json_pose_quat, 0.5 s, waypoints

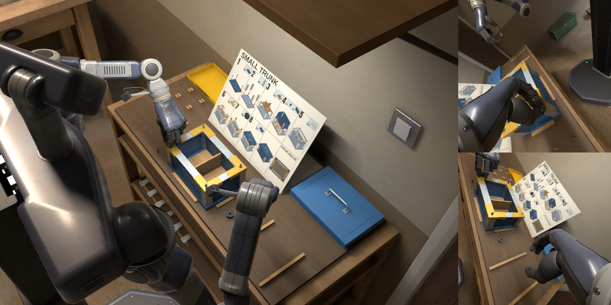R 412 -148 218, 0 0 -100, 77 63 0, 34, tips 15 22 124, 23 71 126, 7 72 125, -10 40 66, -21 39 59. L 392 261 138, 0 -1 -100, 6 100 -1, 11, tips 27 -36 123, 24 -64 126, 5 -58 124, -9 -40 58, -21 -40 53. Base. Camera -33 -646 1222, 38 53 -76, 81 -59 0
{"right": {"position": [0.412, -0.148, 0.218], "rotation": [0.000, 0.427, 0.904, 0.002], "gripper": 0.034, "thumb": [0.015, 0.022, 0.124], "index": [0.023, 0.071, 0.126], "middle": [0.007, 0.072, 0.125], "ring": [-0.010, 0.040, 0.066], "little": [-0.021, 0.039, 0.059]}, "left": {"position": [0.392, 0.261, 0.138], "rotation": [0.000, -0.028, -1.000, 0.004], "gripper": 0.011, "thumb": [0.027, -0.036, 0.123], "index": [0.024, -0.064, 0.126], "middle": [0.005, -0.058, 0.124], "ring": [-0.009, -0.040, 0.058], "little": [-0.021, -0.040, 0.053]}, "base": [0.000, 0.000, 0.000]}

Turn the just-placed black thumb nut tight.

{"right": {"thumb": [0.015, 0.022, 0.125], "ring": [-0.010, 0.040, 0.065], "little": [-0.022, 0.039, 0.059]}, "left": {"position": [0.395, 0.264, 0.138], "rotation": [-0.001, -0.089, -0.996, 0.000], "gripper": 0.000, "thumb": [0.010, -0.065, 0.108], "index": [0.020, -0.039, 0.116], "middle": [0.005, -0.046, 0.118], "ring": [-0.010, -0.041, 0.056], "little": [-0.021, -0.041, 0.051]}}
